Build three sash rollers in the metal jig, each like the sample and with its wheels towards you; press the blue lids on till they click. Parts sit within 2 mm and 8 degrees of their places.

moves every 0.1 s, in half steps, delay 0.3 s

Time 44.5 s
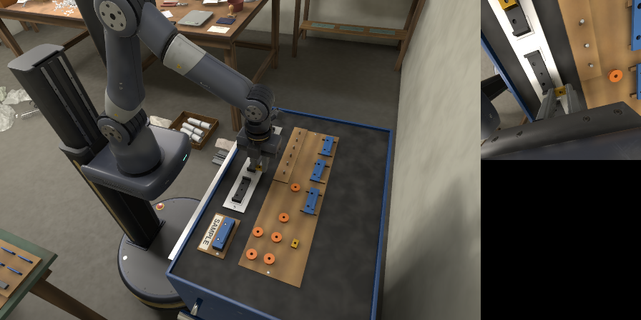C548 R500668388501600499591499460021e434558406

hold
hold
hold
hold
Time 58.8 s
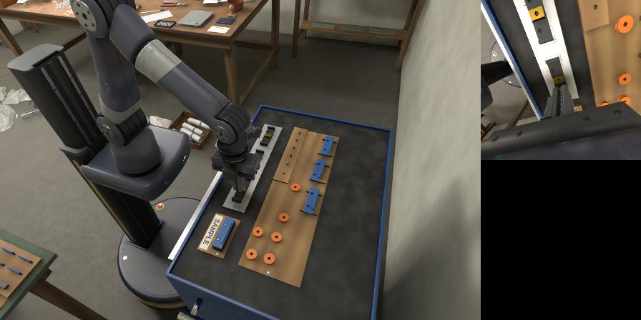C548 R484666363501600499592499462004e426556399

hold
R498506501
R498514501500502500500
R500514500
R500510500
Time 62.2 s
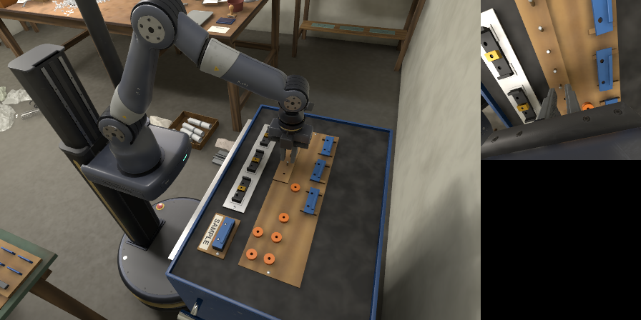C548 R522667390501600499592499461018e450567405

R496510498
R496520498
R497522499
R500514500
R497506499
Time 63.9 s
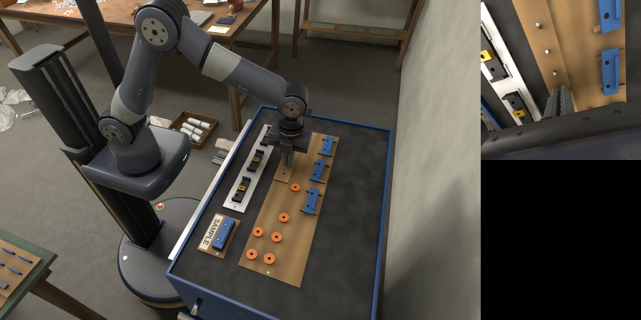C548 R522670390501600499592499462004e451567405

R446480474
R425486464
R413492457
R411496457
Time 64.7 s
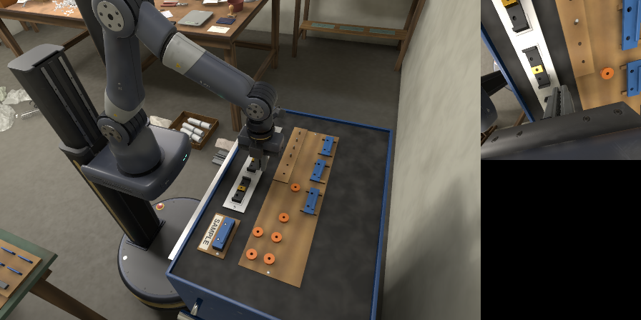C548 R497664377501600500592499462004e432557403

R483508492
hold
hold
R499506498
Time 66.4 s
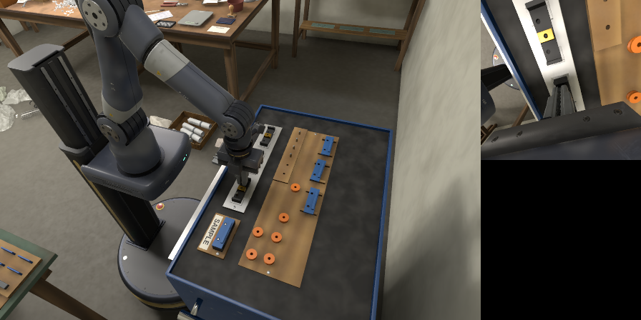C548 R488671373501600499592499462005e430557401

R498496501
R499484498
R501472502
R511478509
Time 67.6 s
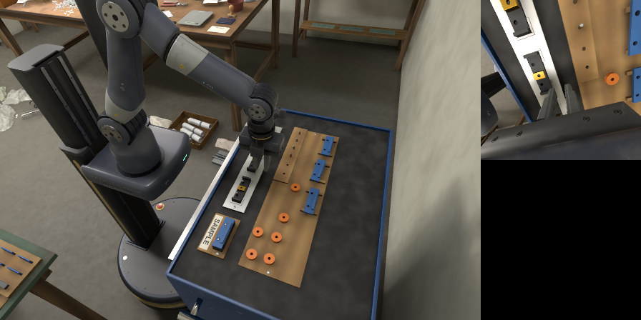C548 R508667386500600499592499462018e442562405

R537502526
R515500512
hold
hold
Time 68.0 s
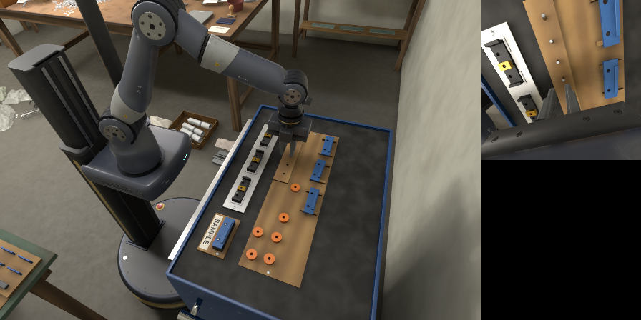C548 R524667397500600499592500462018e452567408

hold
hold
hold
R496498498
hold
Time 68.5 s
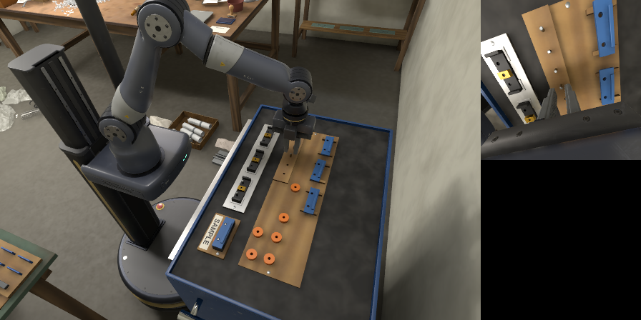C548 R526668398501600500592499462018e452568408

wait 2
R499510498
R499520498
R499522498
R497514499
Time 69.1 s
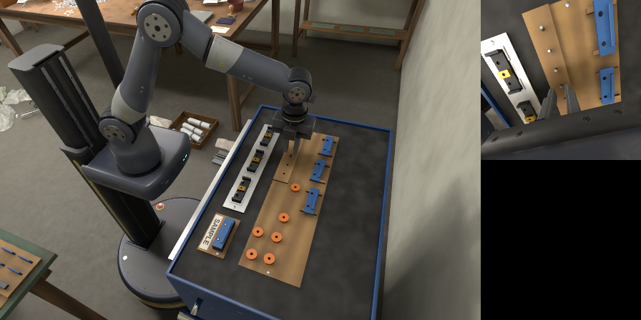C548 R526668398501600500592499462018e452568408

R497506499
hold
hold
R497498499499500498482
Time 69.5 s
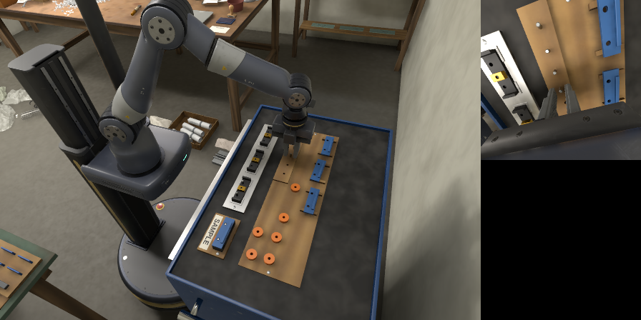C548 R525672398500600500592499462018e454569408

hold
hold
hold
hold
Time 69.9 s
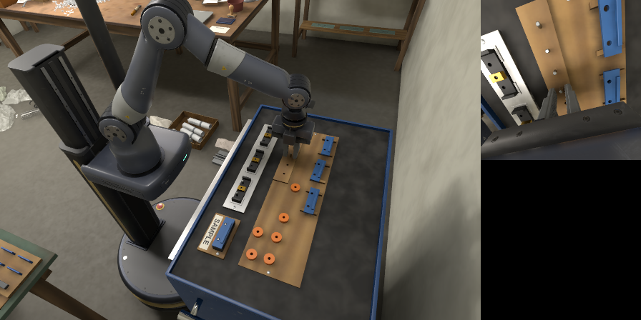C548 R526672398501600499592498462006e453569408

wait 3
R497484499
R496468498
R483468497
R464480490
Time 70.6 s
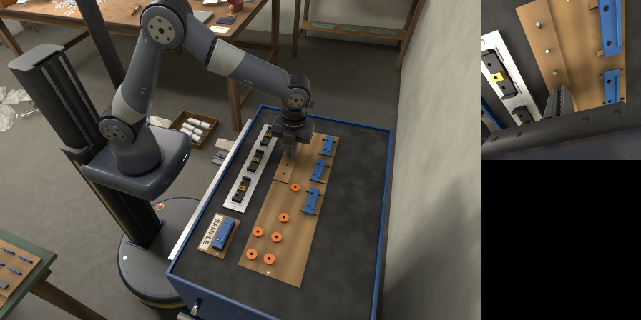C548 R526672398501600499592498462004e453568408

R433484480
R406488472501500502500
R392492469
R398498470
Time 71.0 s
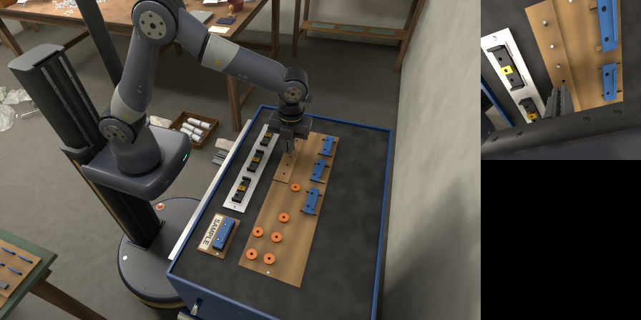C548 R520666396501600499592498462004e446563408

R425500478500500500500
R452502486
R477502494
hold
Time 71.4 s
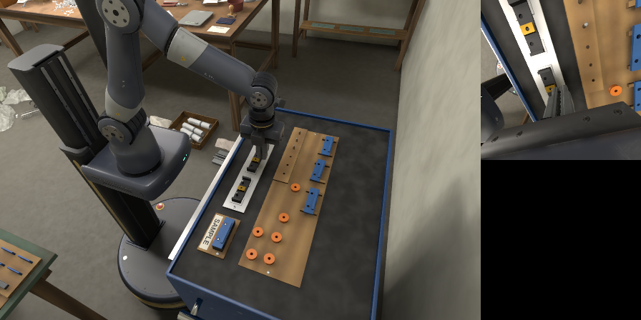C548 R497665390501600500592499462004e431556407

hold
hold
hold
hold
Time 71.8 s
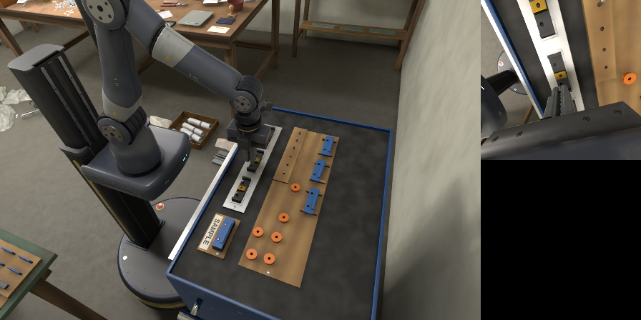C548 R495665389501600500592499462004e429556407

R500500500
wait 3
R500506500
R500514500
R499514498
R499512498
R499510498
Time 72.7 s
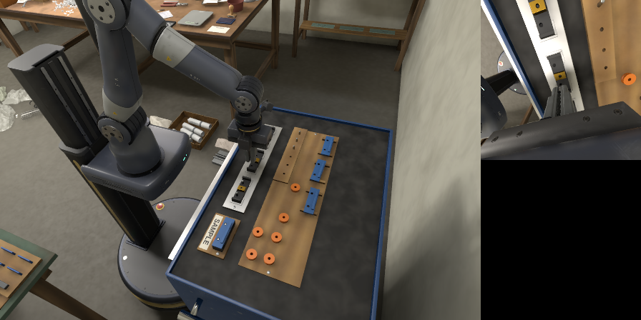C548 R495667389501600500592499462004e430556407

R498510501
R497508499
R499506498
hold
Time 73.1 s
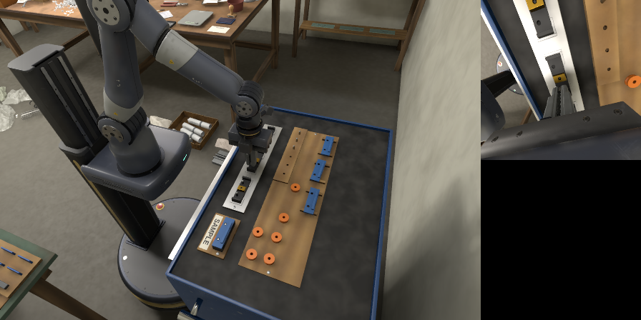C548 R495669389501600500592499462004e432557406

hold
R500500500500500500514
hold
hold
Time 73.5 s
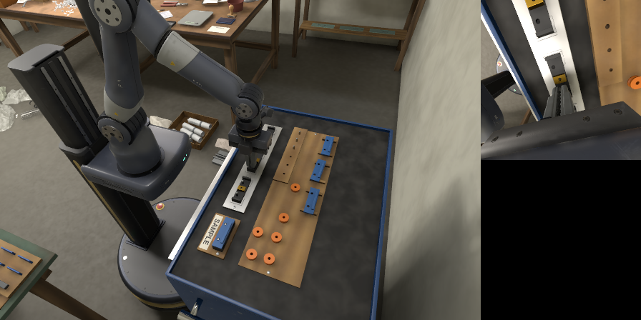C548 R495671389501600500592499462004e432557406

hold
R497496499
R497484499
R500474500
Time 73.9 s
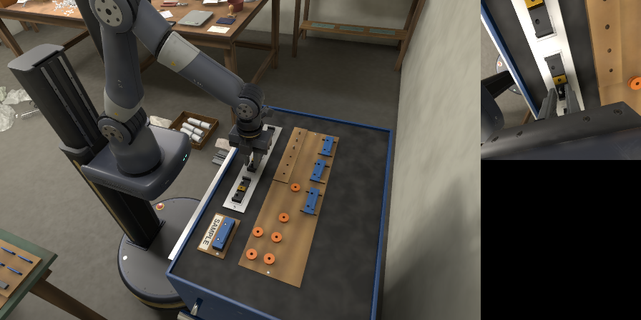C548 R495671389501600500592499462018e433557406

R511480505
R525492512
R548498525
R571500537
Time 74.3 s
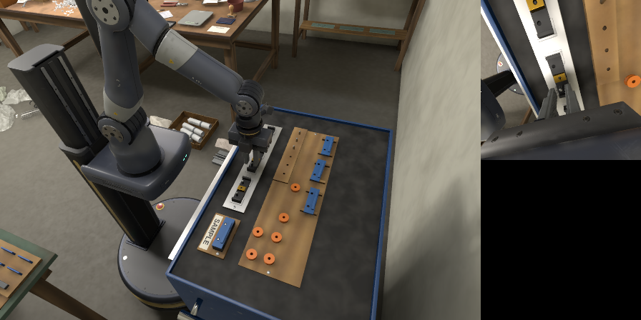C548 R496667389501600500592499462018e431557407

R584500542
R585500544
R585500544
R577502540
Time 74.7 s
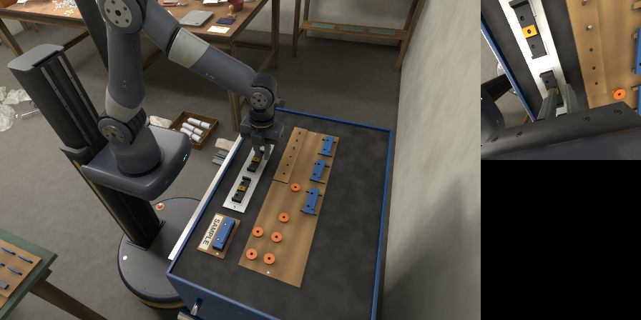C548 R508667396501600500592499462018e441561409

R556502530
R534502518
R514500507
hold
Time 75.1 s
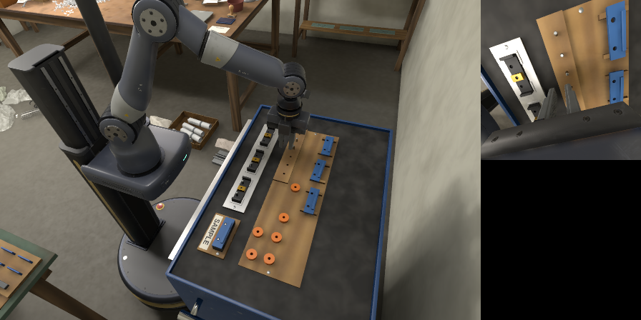C548 R526667405500600500592499462018e453568411

hold
hold
hold
hold
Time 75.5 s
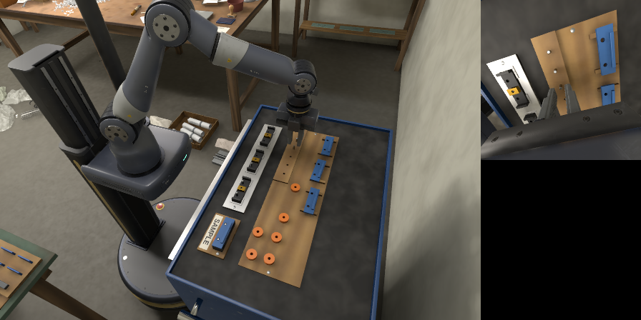C548 R529668406501600500592499462018e454569412

R496498498
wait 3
R497510499
R497520499
R499520498
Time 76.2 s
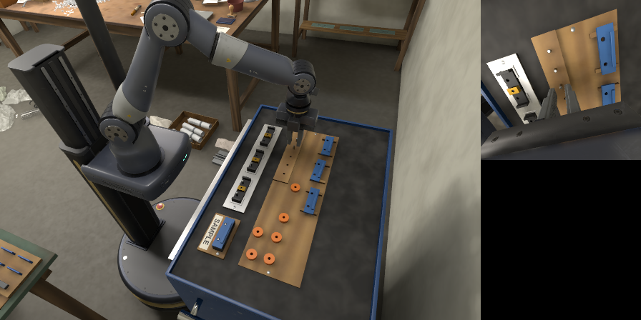C548 R529668406501600500592499462018e454569412

R499514498
R497506499
hold
R497498499
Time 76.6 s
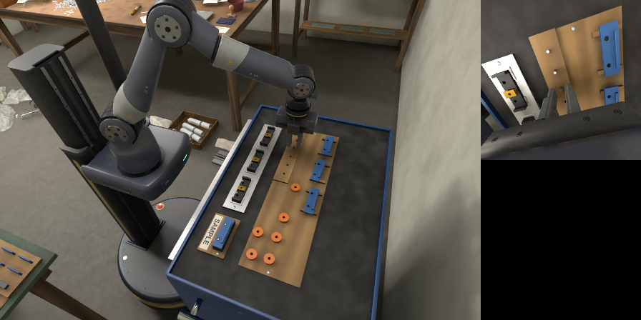C548 R529671406501600500592499462018e456570412

R497498499500500500482
hold
hold
hold
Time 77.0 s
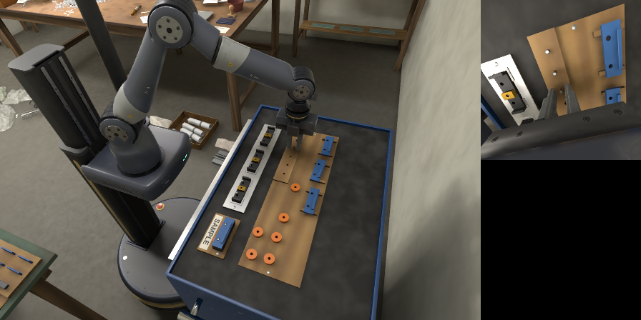C548 R529672406501600500592499462017e456570412

hold
hold
R499484498
R496468498
R483464497
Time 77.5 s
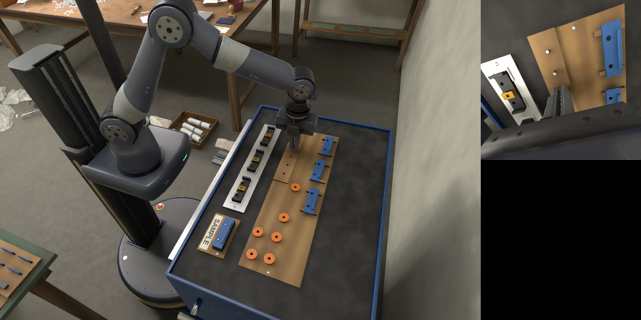C548 R529672406501600500592499462004e456570412

R466470492
R434478484
R408486478
R397494475
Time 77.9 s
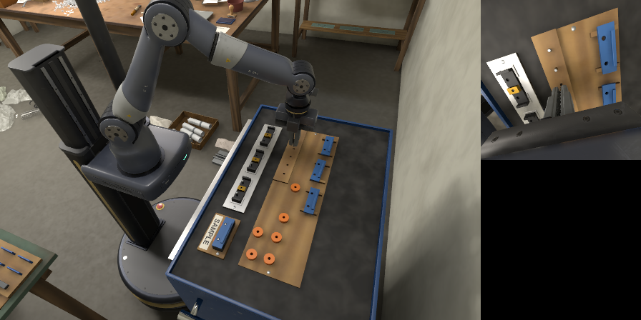C548 R527666406501600500592499462004e451567412

R401498478500500500500
R423504482
R454508490
R479508495
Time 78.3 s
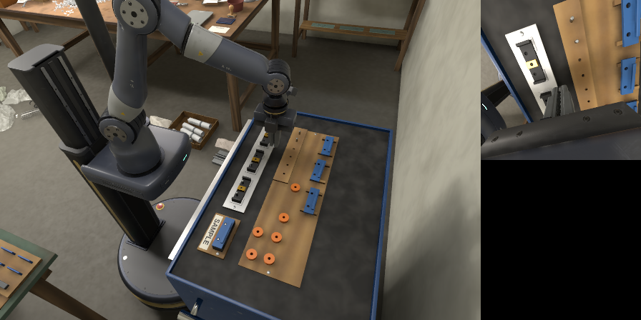C548 R508664401501600500592499462004e435558410

hold
hold
hold
hold
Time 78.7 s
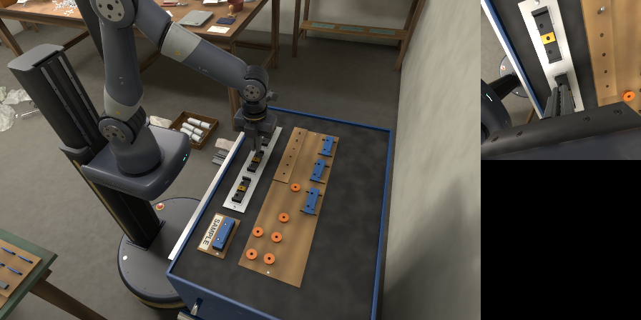C548 R499665400501600500592499462004e431556410

hold
R500500500
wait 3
R499506498
R499514498
R499516498
R497512499
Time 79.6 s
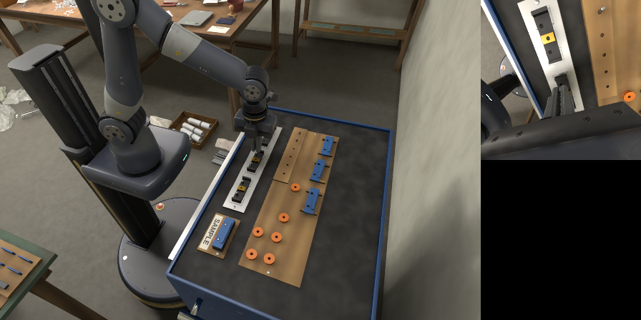C548 R499666400501600500592499462004e432557410

R497510499
R499508498
R499508498
R497506499
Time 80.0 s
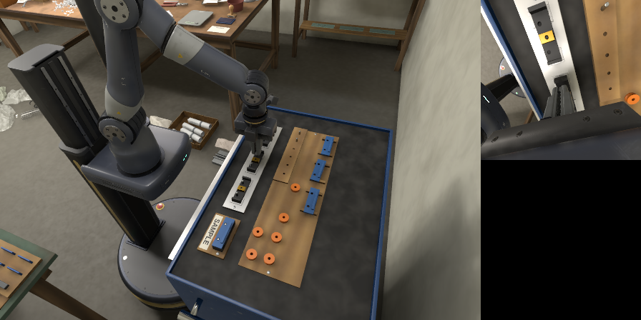C548 R499669400501600500592499462004e434557410

hold
hold
R500500500500500500514
hold
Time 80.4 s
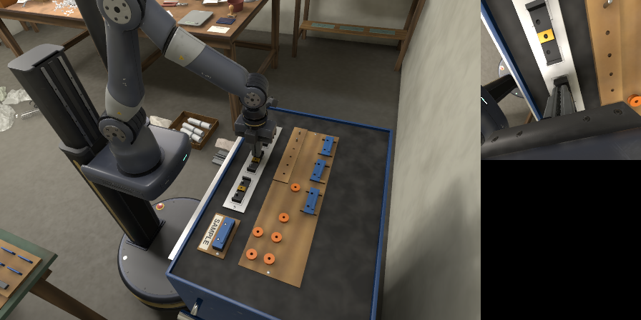C548 R499670400501600500592499462004e434558410

hold
hold
R497492499
R497478499
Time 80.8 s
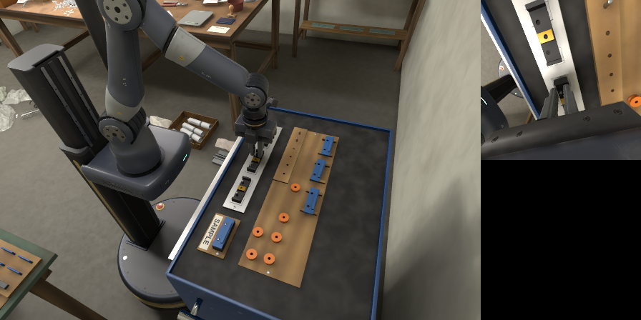C548 R499671400501600500592499462018e435558410

R504474502
R516484506
R537496516
R561500526
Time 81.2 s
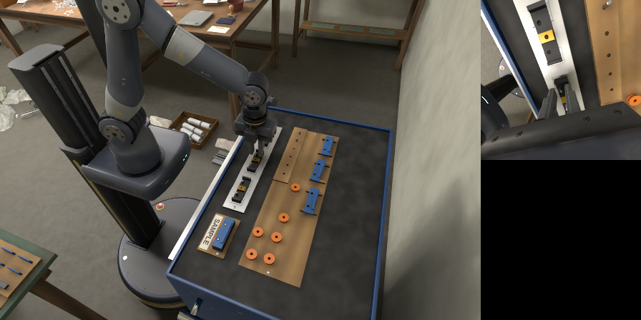C548 R499668400501600500592499462018e433557410

R577500535
R583500538
R583500538
R581502537
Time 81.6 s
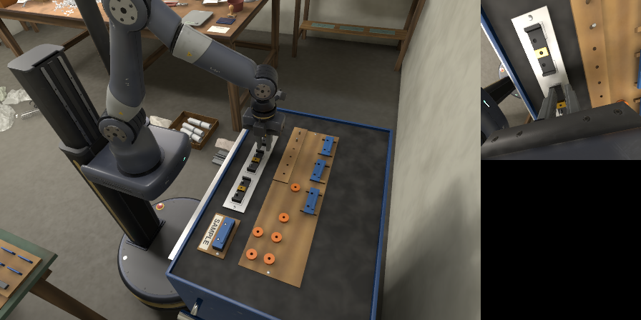C548 R510667404501600500592499462018e442561412

R567502532
R543502521
R521500510
R507500503
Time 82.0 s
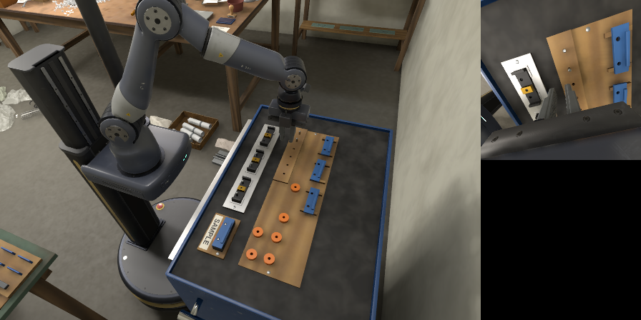C548 R528667413501600500592499462018e454569415

R500498500
hold
hold
hold
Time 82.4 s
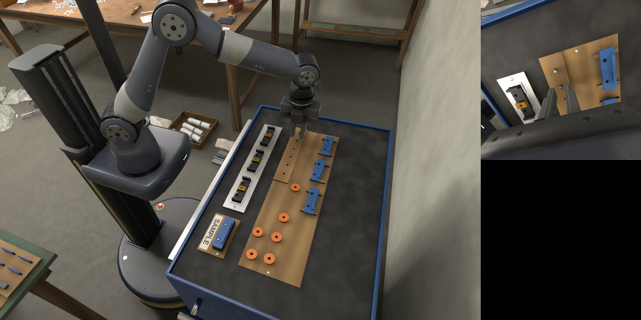C548 R533668415501600500592499462018e457571415

hold
R496498498
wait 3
R497510499
R497520499
R497520499
R497514499
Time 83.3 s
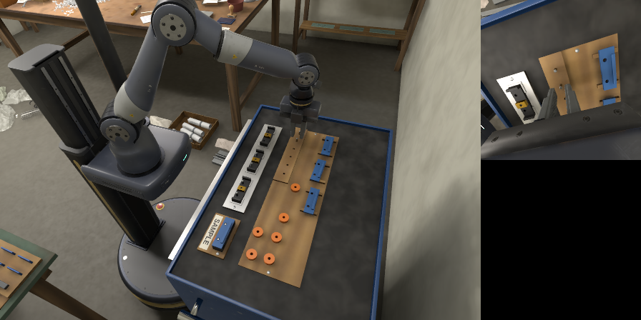C548 R533668415501600500592499462018e457571415

hold
R499500498
R499498498500500500482
hold
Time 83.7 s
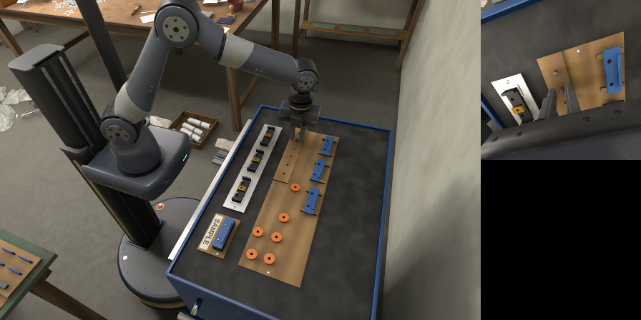C548 R533672415501600500592499462018e458572415

hold
hold
hold
hold
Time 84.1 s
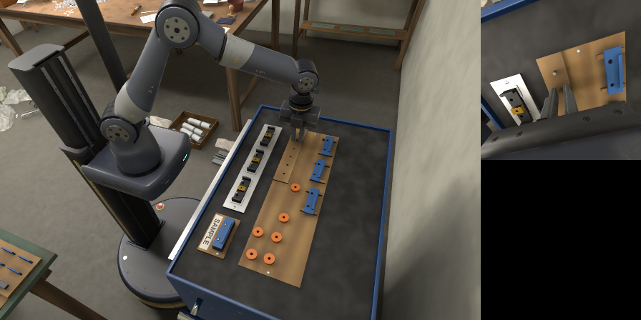C548 R533672415501600500592499462006e458572415

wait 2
R497482499
R494468499
R484470498
R468480500
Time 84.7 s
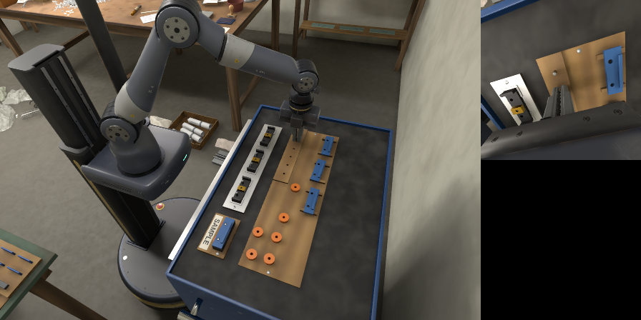C548 R533671415501600500592499462004e458572415

R443484502
R418488504
R407492502
R410498503
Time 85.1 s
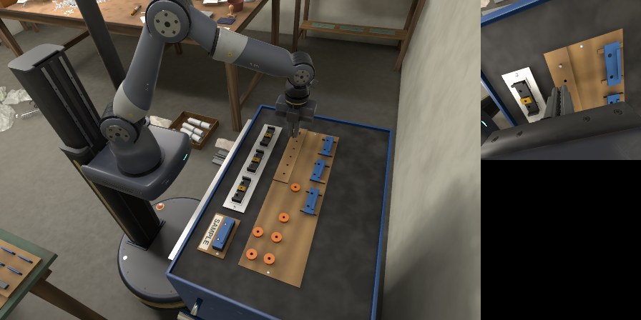C548 R526666415501600500592499462004e451567415

R433500501
R460502501
R480502499
R493500500
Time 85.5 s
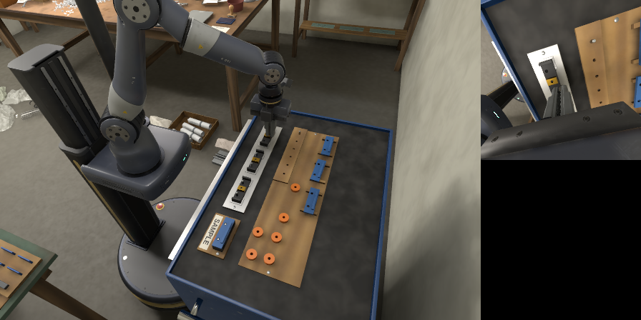C548 R508665416501600500592499462004e438559416

hold
hold
hold
hold
R499506498
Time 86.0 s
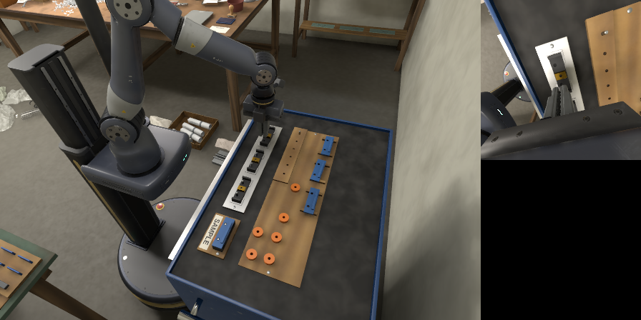C548 R506666416501600500592499462004e436558416

R499514498
R499514498
R499512498
R499510498
R499510498
R497508499
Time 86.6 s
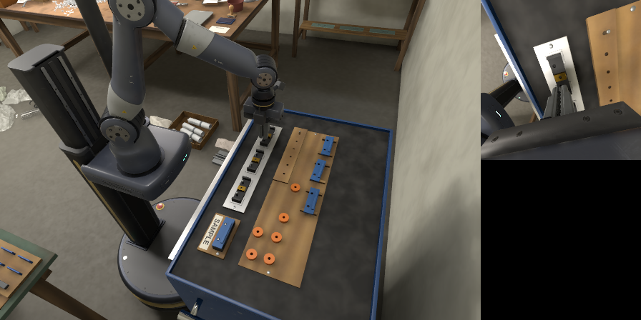C548 R506668416501600500592499462004e438559416

R497506499
hold
hold
R499500498500500500514
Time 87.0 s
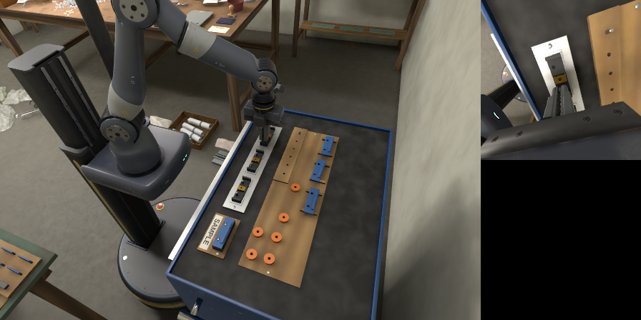C548 R506670416501600500592499462004e439560416

hold
hold
hold
R497496499
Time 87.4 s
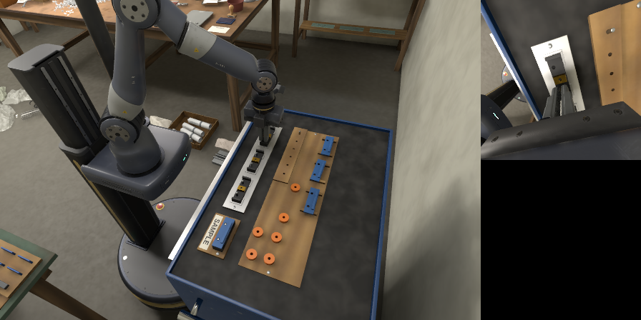C548 R506671416501600500592499462015e439560416

R497484499
R500472500
R514478503
R532492508
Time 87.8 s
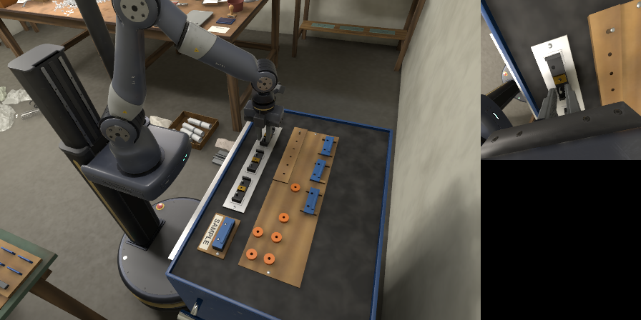C548 R506669416501600500592499462018e438559416

R562500514
R588500520
R601502524
R595502523
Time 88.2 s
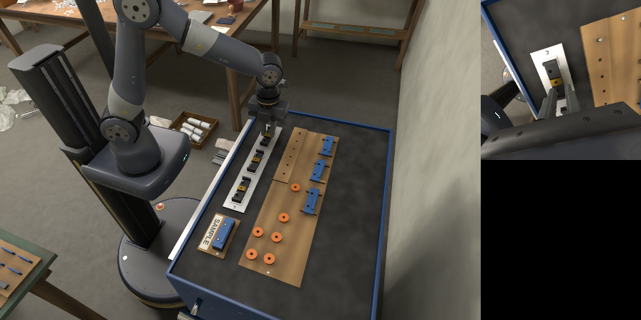C548 R514667418501600500592499462018e443562416

R572502517
R542502508
R517500503501500497500
R503498501
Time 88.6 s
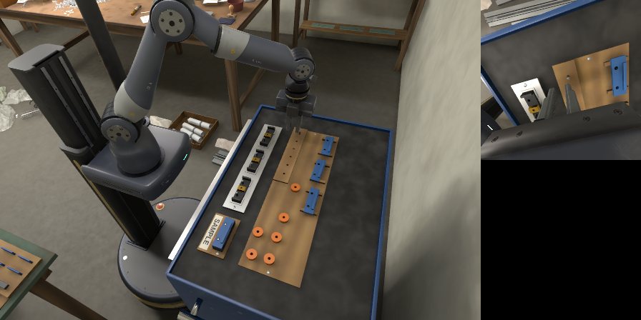C548 R534667422500600500592500462018e457572419

hold
hold
R497510499
R497520499
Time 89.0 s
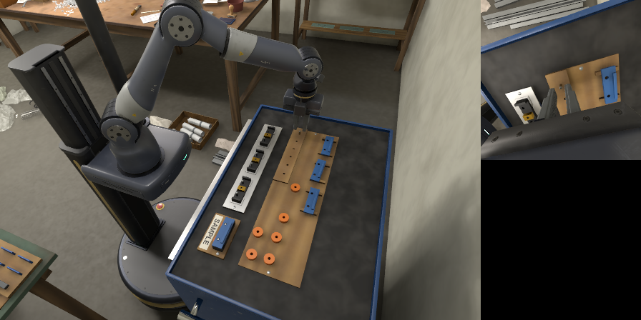C548 R536668423501600500592499462018e459573419

R497520499
R498514497
hold
hold
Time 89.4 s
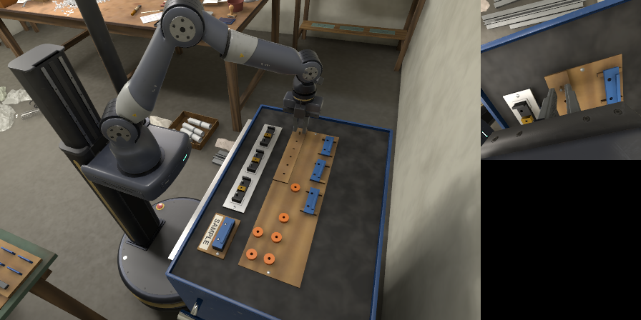C548 R536671423501600500592499462018e460574419

R497498499500500500482
hold
hold
hold
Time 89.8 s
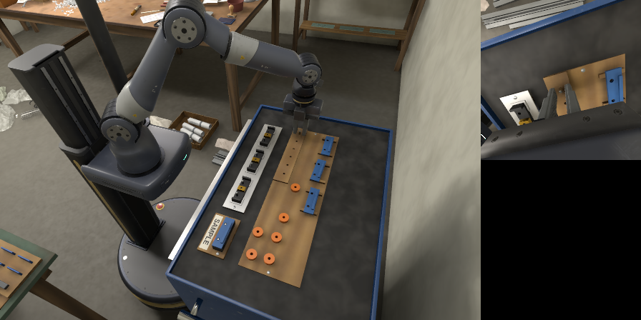C548 R536672423501600500592499462009e461574419

hold
hold
R497482499
R496468501
R486470500
